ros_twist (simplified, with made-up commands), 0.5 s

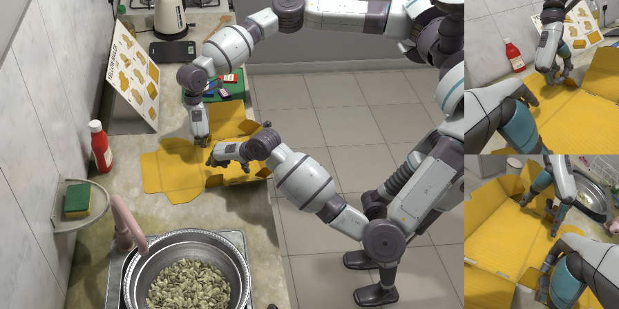R 834 -99 944, 1 -32 -95, -2 95 -32, 0, tips 24 47 132, 28 65 135, 8 56 79. L 750 44 943, -1 -26 -97, -96 26 -6, 83, tips 21 14 152, 21 -124 154, 9 -54 92. Base. Camera 842 1146 2112, -7 -70 -71, -100 9 1

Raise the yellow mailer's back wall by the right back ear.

right_twist: {linear: {x: 0.000, y: 0.000, z: 0.000}, angular: {x: 0.00, y: 0.00, z: 0.00}}
right_gripper: {position: 0.000}
right_thumb: {thumb_x: 0.000, thumb_y: 0.000, thumb_z: 0.000}
right_index: {index_x: 0.000, index_y: 0.000, index_z: 0.000}
right_middle: {middle_x: 0.000, middle_y: 0.000, middle_z: 0.000}
left_twist: {linear: {x: -0.044, y: -0.026, z: 0.004}, angular: {x: 0.25, y: -0.17, z: -0.67}}
left_gripper: {position: 0.084}
left_thumb: {thumb_x: 0.000, thumb_y: 0.000, thumb_z: 0.000}
left_index: {index_x: 0.000, index_y: -0.003, index_z: -0.001}
left_middle: {middle_x: 0.000, middle_y: 0.000, middle_z: 0.000}
cmd_vel: {linear: {x: 0.000, y: 0.000}, angular: {z: 0.000}}
